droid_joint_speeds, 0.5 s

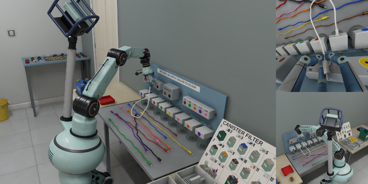R joints -29 36 59 -22 78 -9, 558 225 235, 13 -26 -96, 75 66 -8, 0, tips 0 1 143, 3 10 143, -6 4 148. Torso joints 215. Base. Camera -397 -1257 871, 46 81 -37, 87 -49 0

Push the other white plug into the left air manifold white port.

[-0.01, -0.03, 0.05, 0.00, -0.02, 0.02, 0.58, 0.000, 0.000, 0.000, 0.000, 0.000, 0.000, 0.000, 0.000, 0.000, 0.000, 0.000, 0.000, 0.000]
